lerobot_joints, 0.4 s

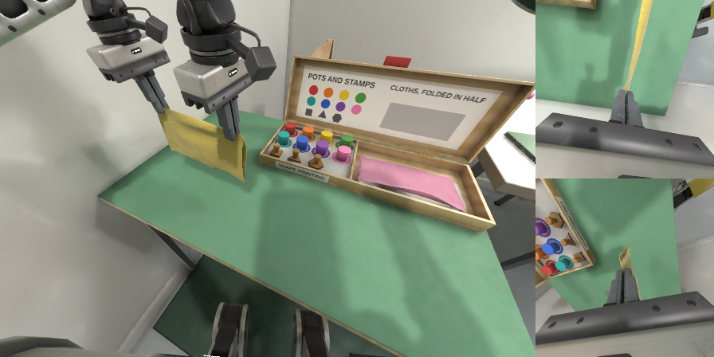R joints 123 -4 -101 78 -60 84 14, 402 93 204, 9 0 -100, -89 46 -8, 3. L joints 102 49 -80 84 -81 104 -81, 494 273 203, 5 -9 -99, -89 46 -8, 2. Torso joints 233. Base. Head 4 47. Camera 119 6 386, 68 5 -73, 7 -100 0
{"right_j1.pos": 122.7, "right_j2.pos": -3.5, "right_j3.pos": -101.3, "right_j4.pos": 78.0, "right_j5.pos": -60.5, "right_j6.pos": 84.1, "right_j7.pos": 14.3, "right_grip.pos": 2, "left_j1.pos": 102.0, "left_j2.pos": 49.3, "left_j3.pos": -80.5, "left_j4.pos": 83.8, "left_j5.pos": -81.4, "left_j6.pos": 104.1, "left_j7.pos": -80.5, "left_grip.pos": 2, "t1.pos": 233.1, "forward.pos": 0.0, "left.pos": 0.0, "turn_left.pos": 0.0, "pan.pos": 4.0, "tilt.pos": 46.9}

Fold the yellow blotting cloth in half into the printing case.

{"right_j1.pos": 122.7, "right_j2.pos": -3.3, "right_j3.pos": -101.4, "right_j4.pos": 78.1, "right_j5.pos": -60.5, "right_j6.pos": 84.1, "right_j7.pos": 14.2, "right_grip.pos": 0, "left_j1.pos": 102.0, "left_j2.pos": 48.9, "left_j3.pos": -80.5, "left_j4.pos": 83.6, "left_j5.pos": -81.4, "left_j6.pos": 104.0, "left_j7.pos": -80.3, "left_grip.pos": 0, "t1.pos": 233.1, "forward.pos": 0.0, "left.pos": 0.0, "turn_left.pos": -9.3, "pan.pos": 4.0, "tilt.pos": 46.9}
